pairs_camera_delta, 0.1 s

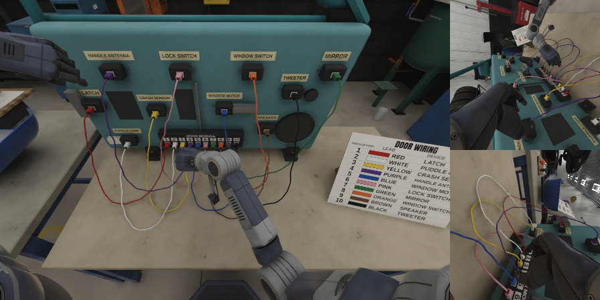R -124 42 669, -4 -6 100, -100 2 -4, 22, tips 15 21 124, 15 72 126, 7 44 74, -10 40 66, -21 39 59. L -374 -164 441, -3 0 100, -100 -4 -3, 23, tips 15 -21 125, 15 -73 126, 6 -43 74, -10 -40 66, -22 -40 59. Base. Head 0 48. Camera 711, 0 -67 -75

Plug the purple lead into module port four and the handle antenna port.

R: position x=+36 y=+21 z=-31 rotation rx=-0.3 ry=+0.3 rz=+0.0 grip=+18 thumb thumb_x=+0 thumb_y=-13 thumb_z=+0 index index_x=+0 index_y=+12 index_z=+0 ring ring_x=+0 ring_y=+0 ring_z=+0 little little_x=+0 little_y=+0 little_z=+0 | L: position x=-12 y=+27 z=-25 rotation rx=-0.3 ry=+0.2 rz=+0.0 grip=+17 thumb thumb_x=+0 thumb_y=+11 thumb_z=+0 index index_x=+0 index_y=-11 index_z=+0 middle middle_x=+0 middle_y=+0 middle_z=-1 ring ring_x=+0 ring_y=+0 ring_z=+0 little little_x=+0 little_y=+0 little_z=+0 | base forward=+0 left=+0 turn_left=+0.0 | head pan=+0.2 tilt=-0.1
